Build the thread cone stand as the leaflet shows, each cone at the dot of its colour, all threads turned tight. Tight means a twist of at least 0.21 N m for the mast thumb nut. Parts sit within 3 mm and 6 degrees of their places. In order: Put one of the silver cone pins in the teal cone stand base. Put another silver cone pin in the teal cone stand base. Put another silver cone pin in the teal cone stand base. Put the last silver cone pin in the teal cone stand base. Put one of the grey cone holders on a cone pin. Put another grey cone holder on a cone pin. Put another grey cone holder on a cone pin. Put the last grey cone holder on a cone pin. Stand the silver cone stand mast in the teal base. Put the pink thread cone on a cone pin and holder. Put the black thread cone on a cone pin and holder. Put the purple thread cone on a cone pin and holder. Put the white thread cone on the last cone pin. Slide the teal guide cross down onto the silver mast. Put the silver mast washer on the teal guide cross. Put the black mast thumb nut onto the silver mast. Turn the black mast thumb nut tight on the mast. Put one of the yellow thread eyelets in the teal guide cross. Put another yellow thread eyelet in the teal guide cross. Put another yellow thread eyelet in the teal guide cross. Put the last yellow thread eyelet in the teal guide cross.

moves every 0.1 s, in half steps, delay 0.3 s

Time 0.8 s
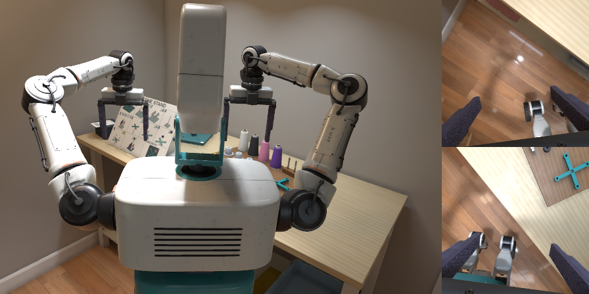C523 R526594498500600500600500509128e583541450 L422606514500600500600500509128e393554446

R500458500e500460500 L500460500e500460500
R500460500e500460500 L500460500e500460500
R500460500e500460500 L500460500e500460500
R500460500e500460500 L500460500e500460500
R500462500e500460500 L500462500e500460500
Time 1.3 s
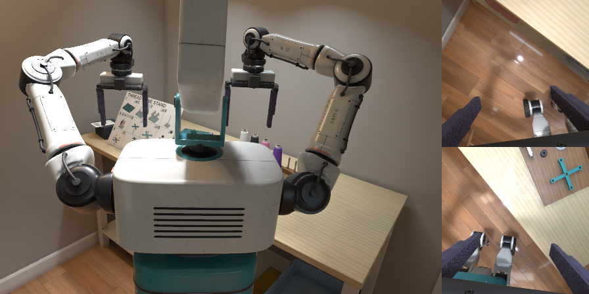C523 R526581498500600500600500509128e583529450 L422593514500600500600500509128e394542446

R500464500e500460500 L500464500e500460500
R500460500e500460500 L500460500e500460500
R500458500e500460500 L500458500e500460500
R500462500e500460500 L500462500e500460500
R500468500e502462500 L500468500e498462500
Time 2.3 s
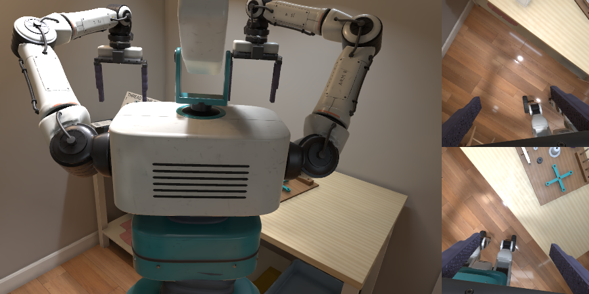C523 R526561498500600500600500509128e583507450 L422573514500600500600500509128e393521446

hold
E501500
E514506
E541519
E574535
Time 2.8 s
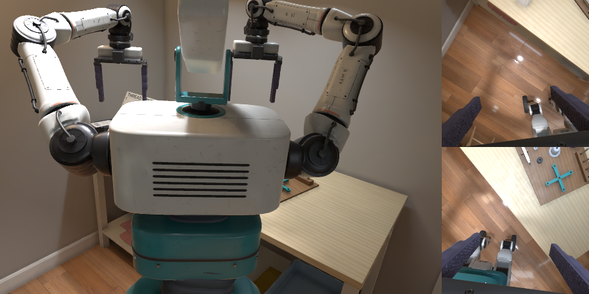C523 R526561498500600500600500509128e583507450 L422573514500600500600500509128e393520446

E602548
E616554
E612552
E589542
E555526
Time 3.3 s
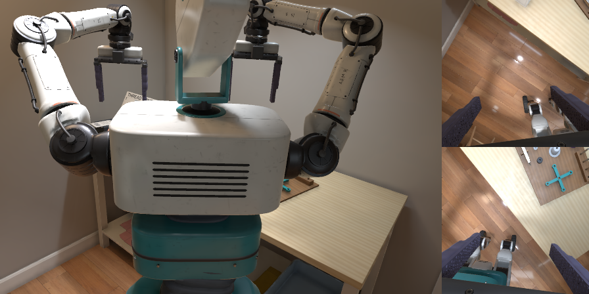C523 R526561498500600500600500509128e583507450 L422573514500600500600500509128e393520446

hold
hold
hold
hold
hold
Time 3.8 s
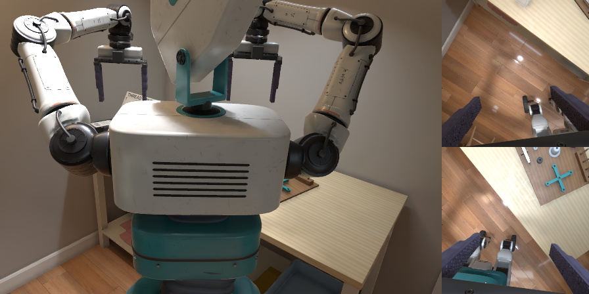C523 R526561498500600500600500509128e583507450 L422573514500600500600500509128e393520446

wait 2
B500500498
B501500493
B501500488
B502500483
B502500478
L502500501 B503500474
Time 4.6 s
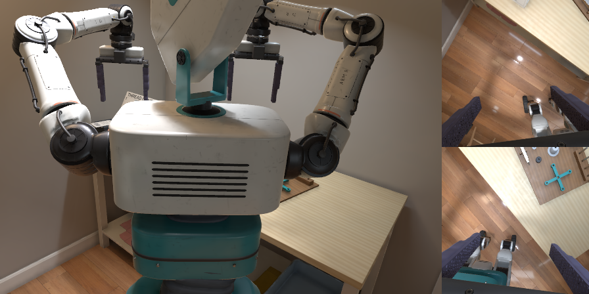C523 R528561497500600500600500507128e584507449 L424573515500600500600500507128e393520447

B503500470
B504500465
B504500460
B504500456
L502498501 B505500452
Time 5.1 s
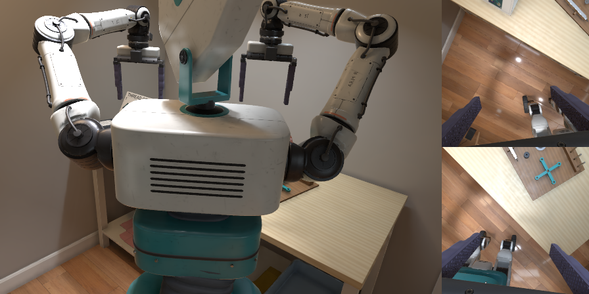C523 R538561495500600500600500498128e588507442 L437573523500600500600500498128e399520457

B506499448
R502500501 B506499444
B506500441
L501500498 B506500438
B506500434
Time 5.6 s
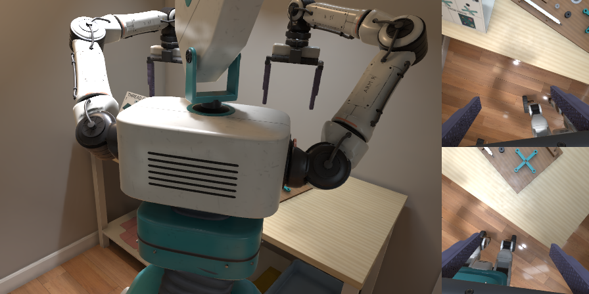C523 R556561488500600500598500479128e596507428 L462573535500600500598500479128e412520476

R501500498 B507499431
B508499429
L502500500 B508499426
B507500424
B507500422
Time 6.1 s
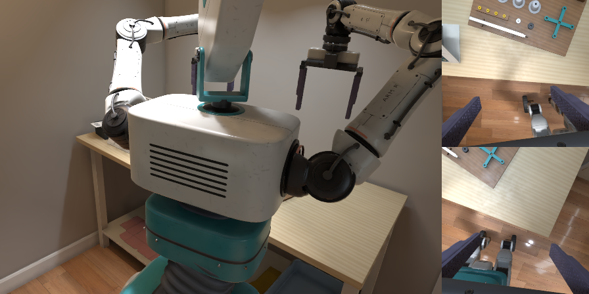C523 R579561473500600500589500455128e602507405 L499573542500600500589500455128e436520498

B508499421
B509499419
R502500500 B509500418
B508500417
B508499416
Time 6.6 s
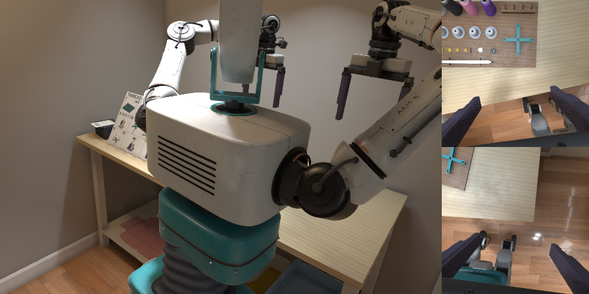C523 R600561448500600500572500430128e601507377 L544573538500600500572500430128e470520515

B509499416
B509499416
B508499416
B508500417
B509500418
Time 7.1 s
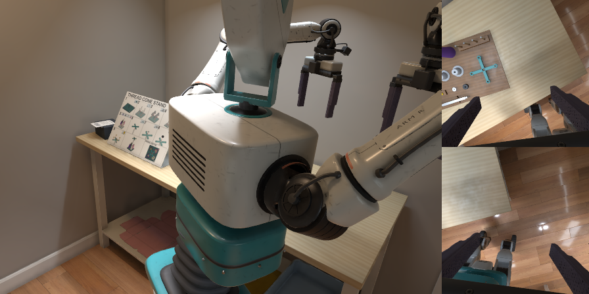C523 R613561416500600500545500411128e591507349 L589573519500600500545500411128e511520521

L500500500 B509499419
B508499420
B508499422
B508500424
B507500426
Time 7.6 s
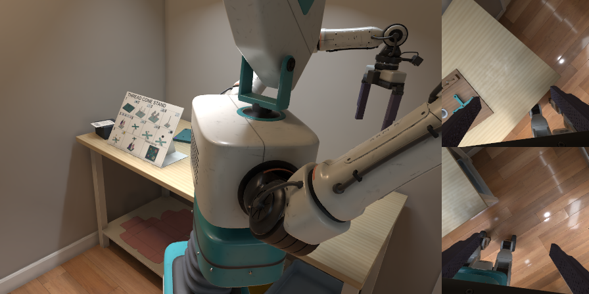C523 R615561383500600500515500401128e572507325 L625573487500600500515500401128e552520514

B507499428
B507499431
B507500434
B506500437
B506500440
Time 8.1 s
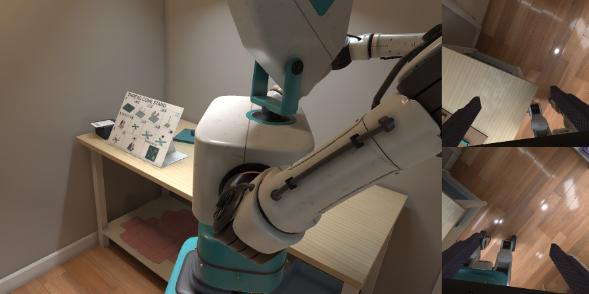C523 R607561353500600500486500401128e550507310 L647573450500600500486500401128e585520496

B506500444
R500500500 L500500500 B506500448
B505499451
L499500502 B504499455
R500500500 B504500460
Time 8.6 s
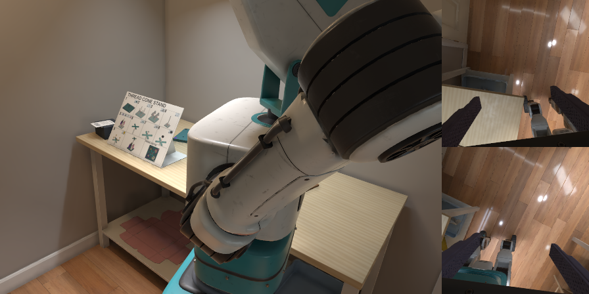C523 R595561331500600500463500407128e528507303 L657573416500600500463500407128e608520475

B504500465
L502500502 B503500469
B503500473
B502500478
B502500483
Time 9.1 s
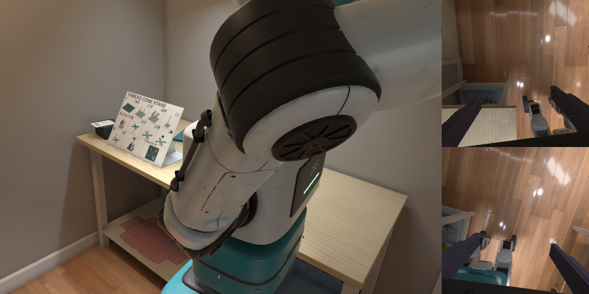C523 R584561318500600500448500414128e513507301 L658573393500600500449500414128e620520458

R502500502 L500500504 B501500487
B501500492
hold
B496500500
B489500500
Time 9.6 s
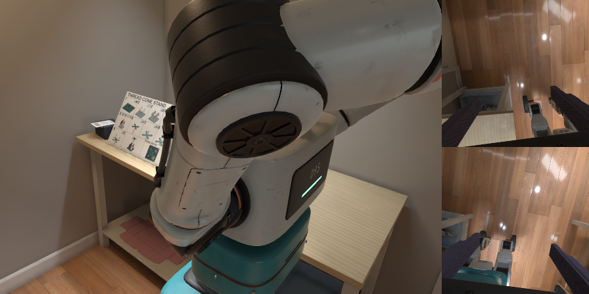C523 R579561313500600500442500418128e506507301 L658573383500600500442500418128e625520449

B481500500
L498498502 B473500500
B466500500
B459500500
B453500500
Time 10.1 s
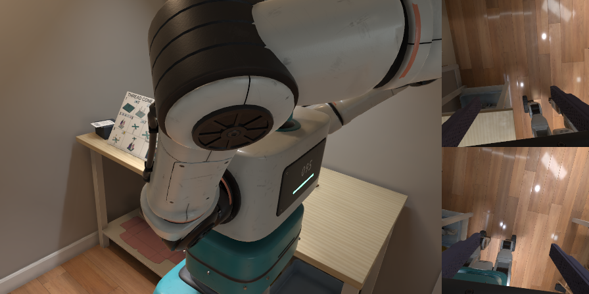C523 R574561317500600500442500418128e502507304 L653573386500600500442500418128e622520451

B448500500
B444500501
B440500501
B436500500
B433500500
